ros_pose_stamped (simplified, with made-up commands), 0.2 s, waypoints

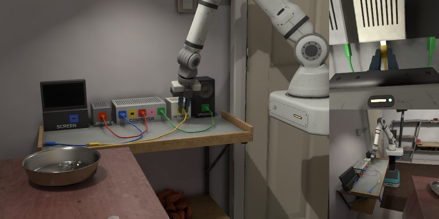R 437 -311 50, 2 -32 -95, -100 -1 -2, 13. Base. Camera 921 1328 442, -23 -95 -22, -97 25 -3
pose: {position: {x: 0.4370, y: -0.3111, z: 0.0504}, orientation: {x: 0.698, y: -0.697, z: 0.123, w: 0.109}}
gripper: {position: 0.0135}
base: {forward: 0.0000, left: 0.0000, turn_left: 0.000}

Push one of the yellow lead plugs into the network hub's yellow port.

pose: {position: {x: 0.4371, y: -0.3217, z: 0.0502}, orientation: {x: 0.698, y: -0.697, z: 0.123, w: 0.110}}
gripper: {position: 0.0003}
base: {forward: -0.0002, left: 0.0000, turn_left: 0.000}
